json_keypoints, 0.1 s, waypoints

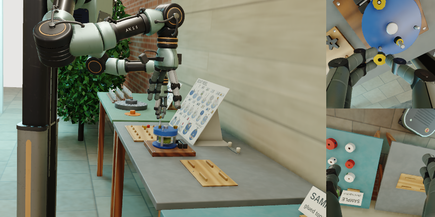R 383 -370 349, 3 0 -100, -50 87 -1, 126, tips 0 -75 146, 12 74 147, -12 74 147. L 348 335 163, -1 0 -100, -31 -95 0, 11, tips 0 16 146, 12 -13 147, -12 -13 147. Base. Camera 407 -1477 519, -2 98 -18, 100 4 7
{"right": {"points": [380.2, -370.5, 469.0, 420.0, -433.5, 349.9, 346.7, -307.1, 348.2], "thumb": [0.0, -74.9, 145.6], "index": [11.5, 73.7, 146.7], "middle": [-11.5, 73.7, 146.7]}, "left": {"points": [349.0, 334.9, 283.3, 343.5, 319.7, 163.4, 353.3, 349.4, 163.2], "thumb": [0.0, 15.6, 145.5], "index": [11.5, -12.8, 146.8], "middle": [-11.5, -12.8, 146.7]}, "base": [0.0, 0.0, 0.000]}

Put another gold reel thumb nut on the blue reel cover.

{"right": {"points": [380.4, -370.1, 469.1, 420.1, -433.0, 349.9, 346.9, -306.5, 348.4], "index": [11.5, 73.6, 146.8], "middle": [-11.5, 73.6, 146.8]}, "left": {"points": [349.6, 333.7, 259.6, 346.0, 323.9, 139.7, 352.3, 342.9, 139.6], "thumb": [0.0, 8.1, 142.7], "index": [11.5, -7.3, 145.1], "middle": [-11.5, -7.8, 145.4]}, "base": [0.1, -0.4, 0.000]}
